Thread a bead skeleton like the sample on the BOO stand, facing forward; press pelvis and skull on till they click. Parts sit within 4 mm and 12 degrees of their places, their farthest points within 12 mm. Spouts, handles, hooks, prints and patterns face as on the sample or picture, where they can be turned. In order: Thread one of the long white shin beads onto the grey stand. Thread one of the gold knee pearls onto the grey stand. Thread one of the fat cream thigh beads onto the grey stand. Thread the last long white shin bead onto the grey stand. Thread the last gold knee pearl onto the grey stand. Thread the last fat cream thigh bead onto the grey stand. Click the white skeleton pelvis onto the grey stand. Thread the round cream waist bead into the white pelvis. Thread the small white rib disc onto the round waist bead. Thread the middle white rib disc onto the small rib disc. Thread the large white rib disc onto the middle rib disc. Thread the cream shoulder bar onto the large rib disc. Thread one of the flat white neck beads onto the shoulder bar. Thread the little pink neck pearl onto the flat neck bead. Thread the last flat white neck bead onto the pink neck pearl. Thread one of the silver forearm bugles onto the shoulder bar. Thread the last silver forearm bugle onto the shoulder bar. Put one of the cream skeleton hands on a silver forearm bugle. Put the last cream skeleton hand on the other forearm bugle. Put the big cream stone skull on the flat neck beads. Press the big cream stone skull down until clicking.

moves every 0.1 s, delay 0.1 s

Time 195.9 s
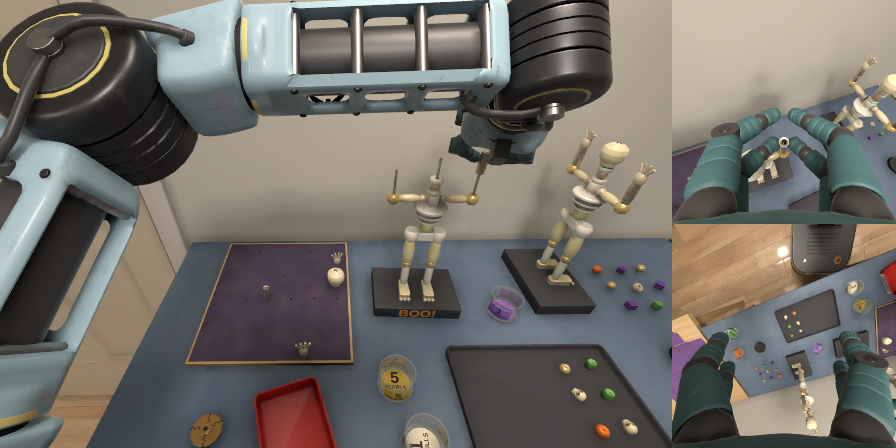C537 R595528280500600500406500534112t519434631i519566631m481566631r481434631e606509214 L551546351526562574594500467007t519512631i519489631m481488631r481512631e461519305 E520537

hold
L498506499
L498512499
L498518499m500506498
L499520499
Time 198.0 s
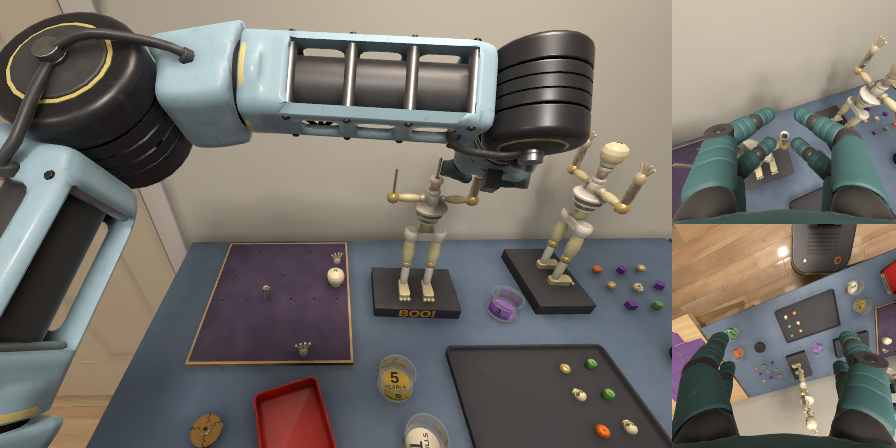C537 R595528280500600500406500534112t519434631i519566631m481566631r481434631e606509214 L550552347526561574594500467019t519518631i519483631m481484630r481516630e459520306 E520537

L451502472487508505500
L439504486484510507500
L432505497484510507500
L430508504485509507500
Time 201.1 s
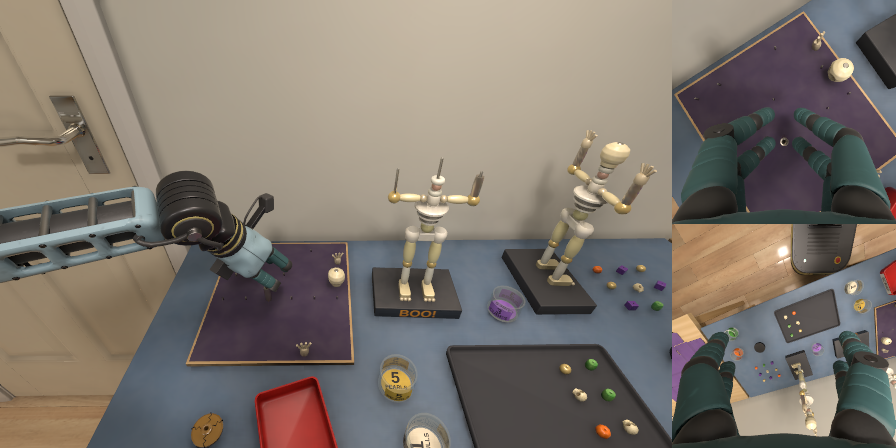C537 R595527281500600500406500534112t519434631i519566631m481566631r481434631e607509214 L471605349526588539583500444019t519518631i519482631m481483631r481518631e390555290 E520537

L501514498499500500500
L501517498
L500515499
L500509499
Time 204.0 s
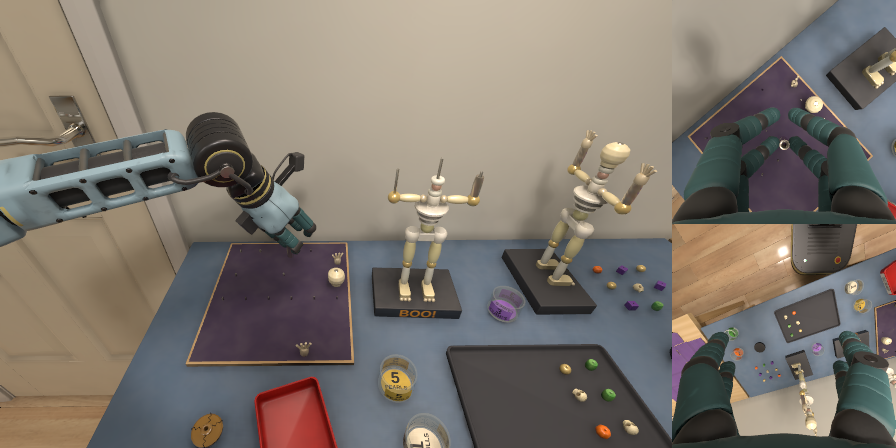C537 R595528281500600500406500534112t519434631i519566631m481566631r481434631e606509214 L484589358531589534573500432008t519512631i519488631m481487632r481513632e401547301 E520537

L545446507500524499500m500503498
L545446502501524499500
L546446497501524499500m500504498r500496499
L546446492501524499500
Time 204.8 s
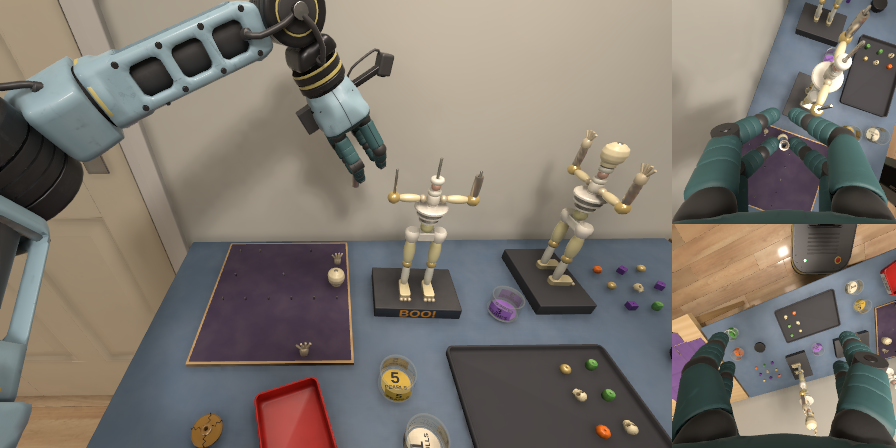C537 R595528280500600500406500534112t519434631i519566631m481566631r481434631e606509214 L513555358544589514531500405008t519512631i519488631m481487631r481512631e428533312 E520537

L529472481501509499500e528484497
L522484484
L513493490
Lm500505499r500495499
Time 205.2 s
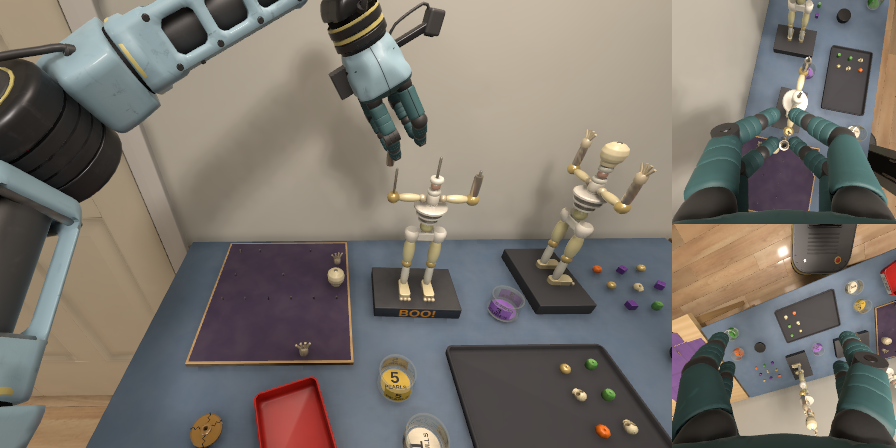C537 R595527280500600500406500534112t519434631i519566631m481566631r481434631e606509214 L524545352546589509519500402008t519512631i519488631m481487631r481512631e439527312 E520537

hold
hold
hold
L499499499r500495498
Lm500505498
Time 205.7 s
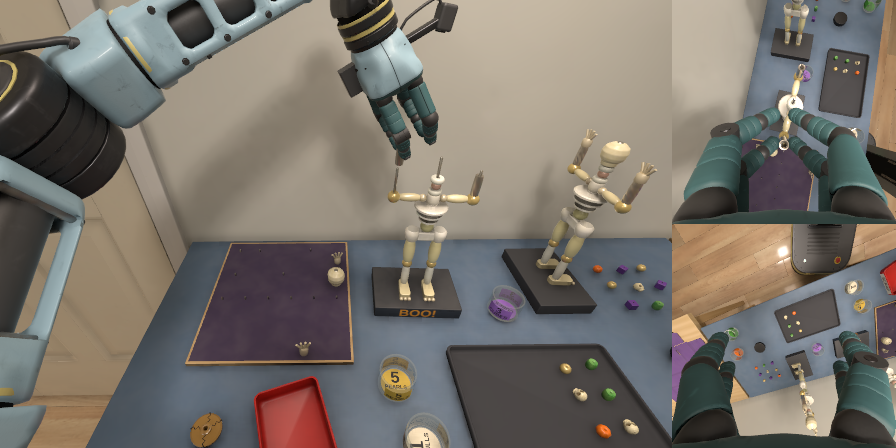C537 R595527280500600500406500534112t519434631i519566631m481566631r481434631e606509214 L526544351546588509519500402008t519512631i519488631m481488632r481512632e440526311 E520537

hold
L498500498
L498502498
L498504498
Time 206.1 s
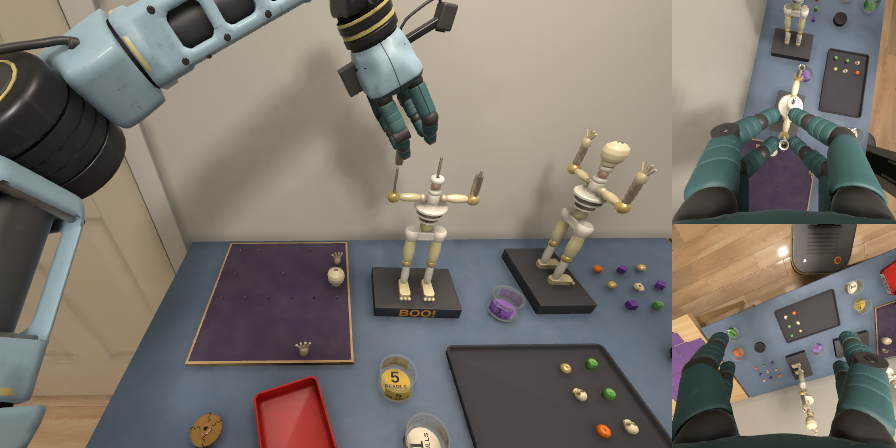C537 R595527280500600500406500534112t519434631i519566631m481566631r481434631e606509214 L526544351546588509519500402008t519512631i519488631m481488632r481512631e440526311 E520537

L498506499
L498507499r500495497
L499506499m500505497
L499504499
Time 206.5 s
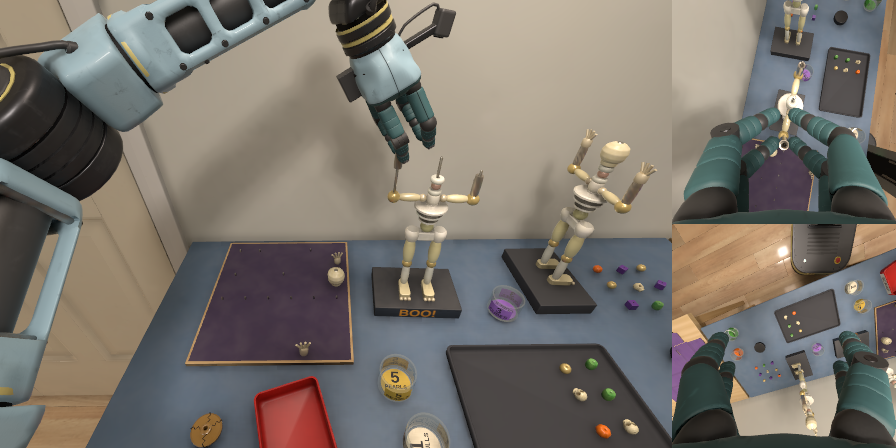C537 R595527280500600500406500534112t519434631i519566631m481566631r481434631e606509214 L526546351546588509519500402008t519512631i519488631m481488631r481512631e439527312 E520537

Lm500506497
Lm500506498
hold
hold
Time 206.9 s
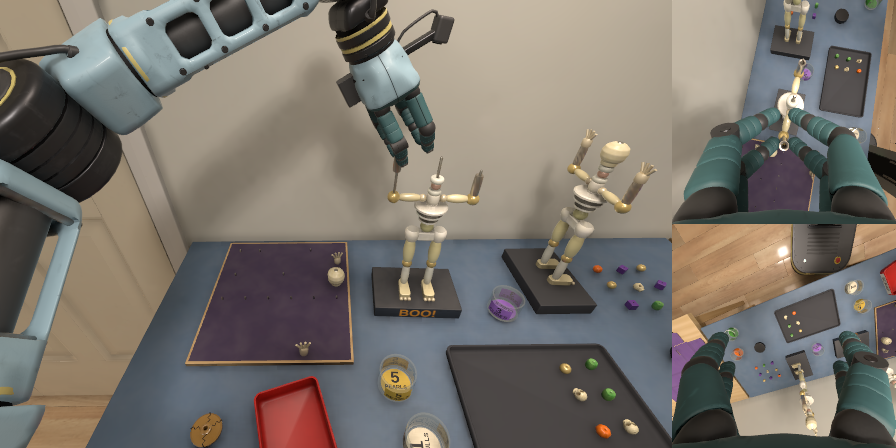C537 R595527280500600500406500534112t519434631i519566631m481566631r481434631e606509214 L525547351546588509519500402008t519512631i519488631m481488631r481512630e438528312 E520537

L499505499
L499512499r500495499
L499518499
L499520499r500494499
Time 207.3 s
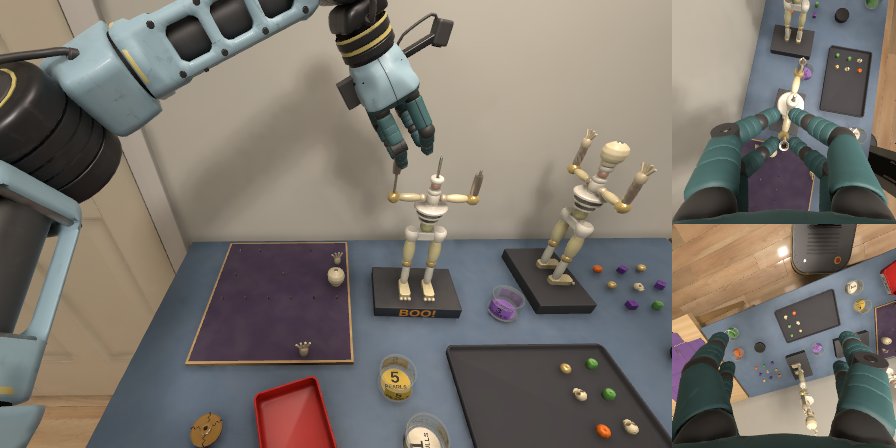C537 R595527280500600500406500534112t519434631i519566631m481566631r481434631e606509214 L525548351546588509519500402008t519512631i519488631m481488631r481512630e438528312 E520537

L499518499
L499514499
L499509499m500506499
hold
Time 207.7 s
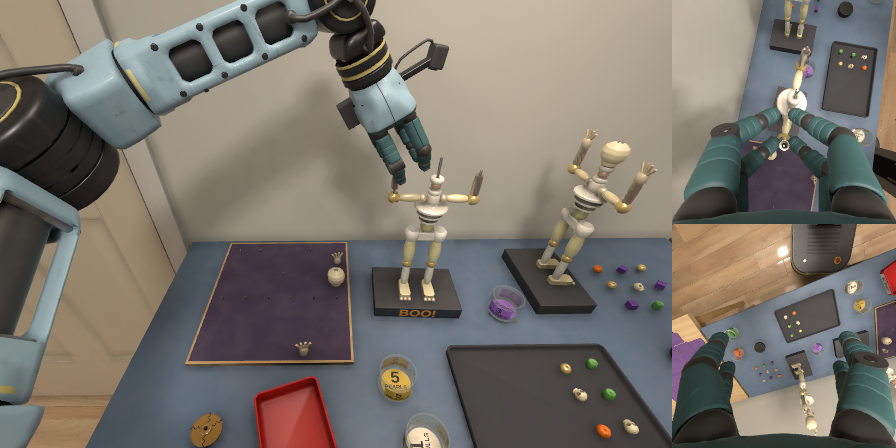C537 R595527280500600500406500534112t519434631i519566631m481566631r481434631e606509214 L525554351546588509519500402008t519512631i519488631m481488631r481512631e436531313 E520537

hold
hold
hold
hold
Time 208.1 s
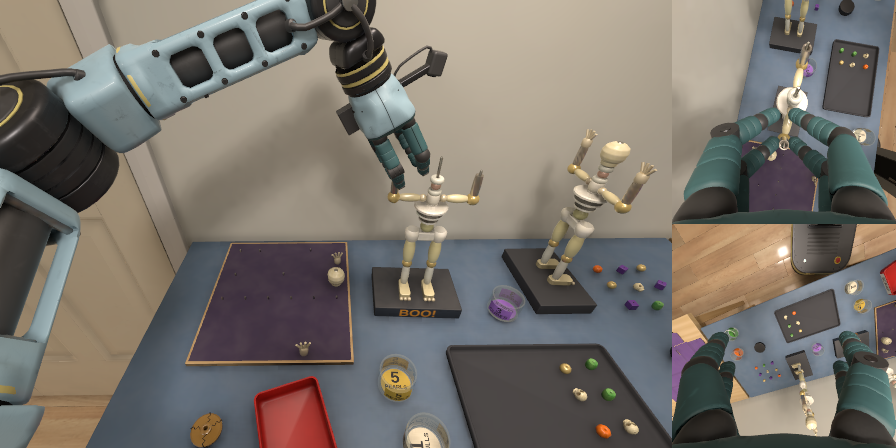C537 R595527280500600500406500534112t519434631i519566631m481566631r481434631e606509214 L525555351546588509519500402008t519512631i519488631m481488632r481512632e435531313 E520537

Lm500506497
Lr500494497
hold
hold
Lt500506500i500494500m500499498r500500498
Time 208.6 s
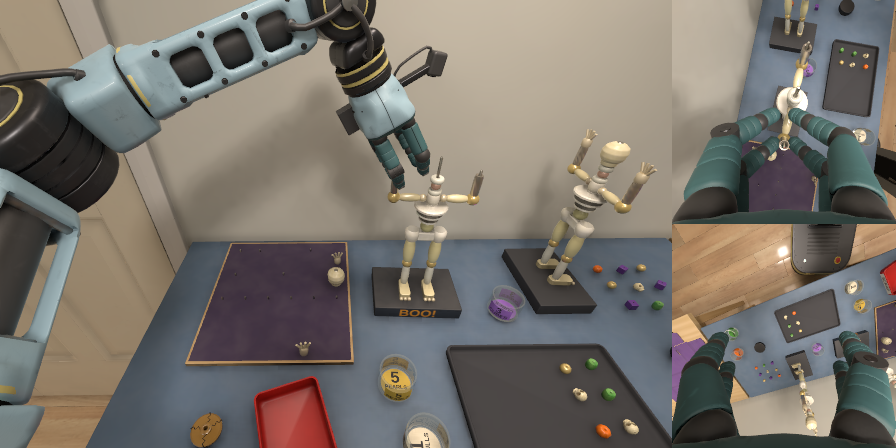C537 R595527280500600500406500534112t519434631i519566631m481566631r481434631e606509214 L525555351546588509519500402008t519512631i519488631m481488631r481512631e435531313 E520537

L499499499m500498498r500501498
Lm500498498r500502498
Lm500498499r500502499
Lm500497501r500503501
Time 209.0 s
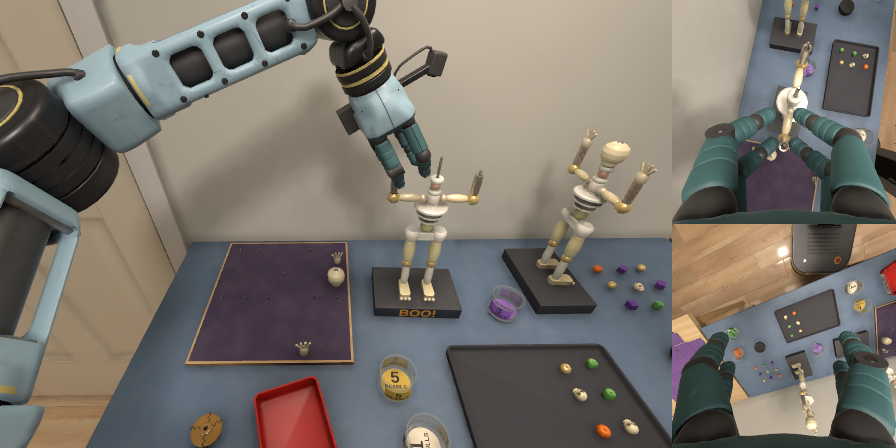C537 R595527280500600500406500534112t519434631i519566631m481566631r481434631e606509214 L525555351546588509519500402017t519517631i519484631m481486630r481513630e435531313 E520537

L499499499r500503502
L498495499m500497502r500503502
L495487498
L485484496
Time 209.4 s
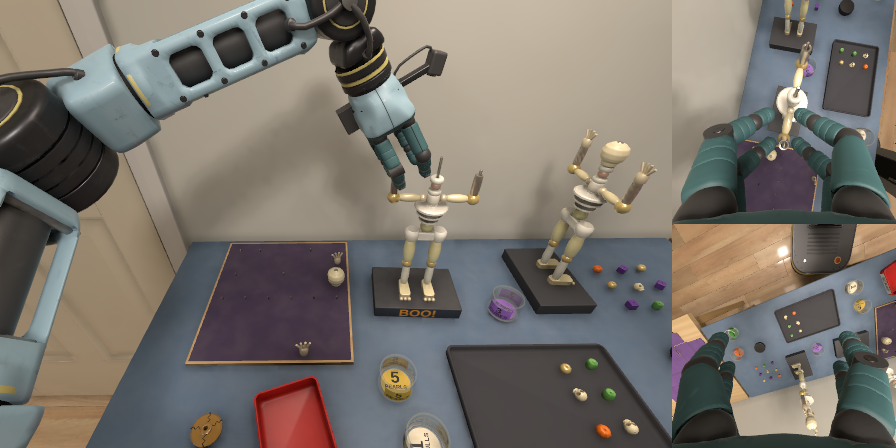C537 R595527280500600500406500534112t519434631i519566631m481566631r481434631e606509214 L525555351546588509519500402019t519518631i519482631m481483630r481517631e435531313 E520537

L469488493
L456501489500502497500t500501500i500499500m500499500r500502500
L449519484501505492500
L450534479501509487500r500501500
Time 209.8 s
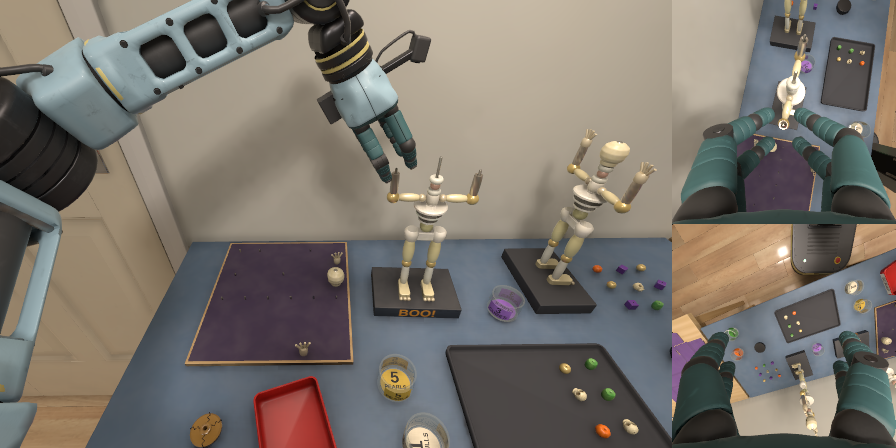C537 R595527280500600500406500534112t519434631i519566631m481566631r481434631e606509214 L518551349547588509519500402020t519518631i519482631m481482631r481518631e429531311 E520537

L454541473501511483500i500499500e427540473
L459543466501513481500
L463545461501513481500
L467548457500512482500
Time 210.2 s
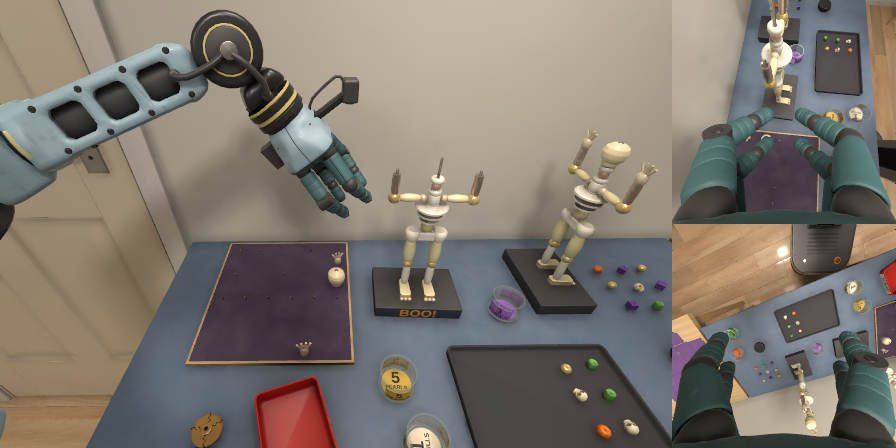C537 R595527280500600500406500534112t519434631i519566631m481566631r481434631e606509214 L504563342561579505508500400021t519519631i519481631m481481631r481519631e407543304 E520537

L470552457499510484500
L475556458499508487500
L479559461499507490500
L484560467499505493500
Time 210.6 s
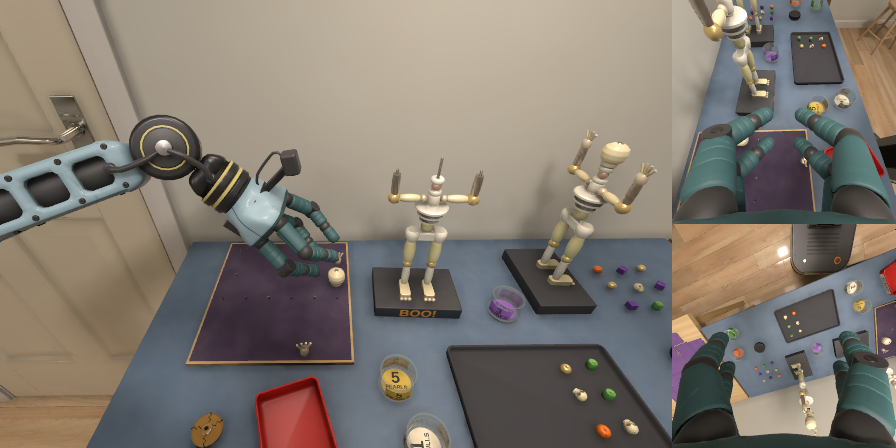C537 R595527281500600500406500534112t519434631i519566631m481566631r481434631e607509214 L494578329575566498497500400022t519519631i519481631m481481631r481519631e390555289 E520537

L488558474
L492551482
L495541489
L498528494
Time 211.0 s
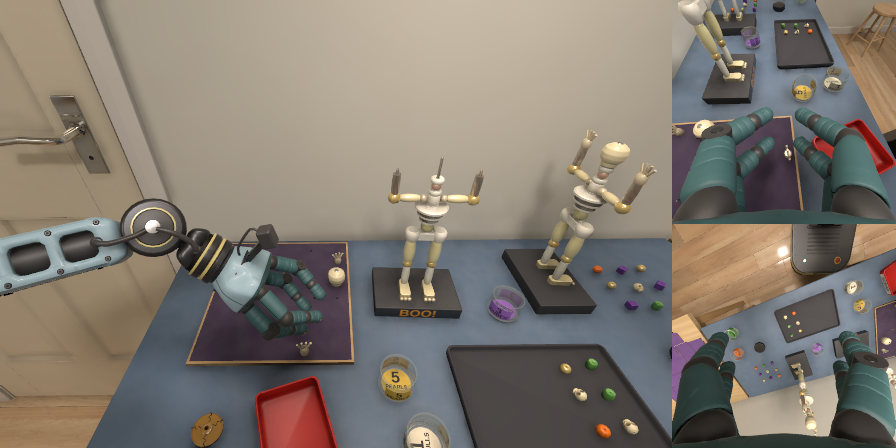C537 R595527281500600500406500534112t519434631i519566631m481566631r481434631e607509214 L490597321579561494493500400022t519519631i519481631m481481631r481519631e385558280 E520537

L499516497
hold
hold
hold
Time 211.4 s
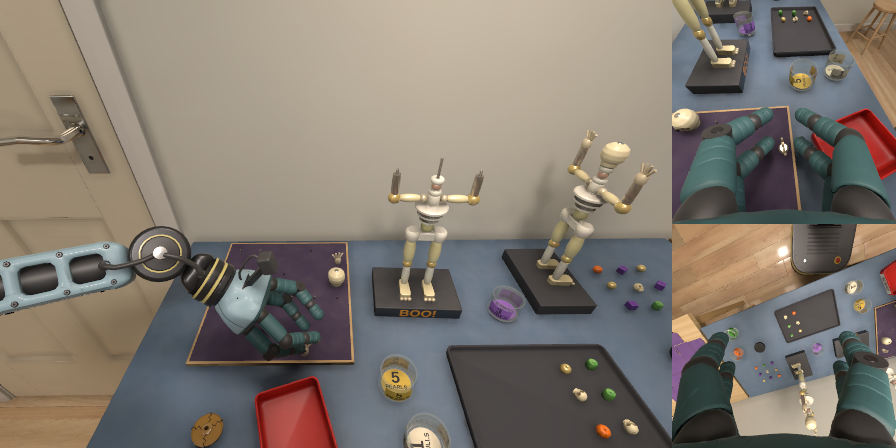C537 R595527281500600500406500534112t519434631i519566631m481566631r481434631e607509214 L490604319579561494493500400022t519519631i519481631m481481631r481519631e384559279 E520537

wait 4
L501499499
hold
hold
hold
L500508500
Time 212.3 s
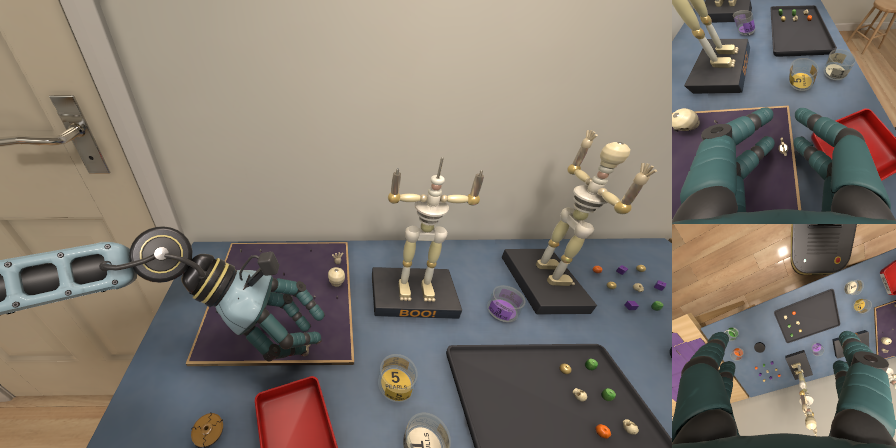C537 R595527281500600500406500534112t519434631i519566631m481566631r481434631e607509214 L490604319579562494493500400022t519519631i519481631m481481631r481519631e385559279 E520537

L501515500
L501520500501500500500
L500520499
L500517499
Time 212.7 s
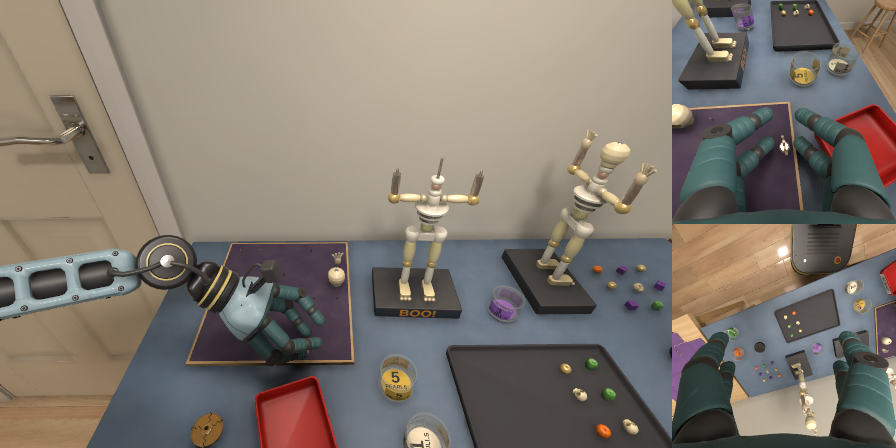C537 R595527281500600500406500534112t519434631i519566631m481566631r481434631e607509214 L490608320579562494493500400022t519519631i519481631m481481631r481519631e385559280 E520537

L500513499
hold
L500503499500500500500
hold
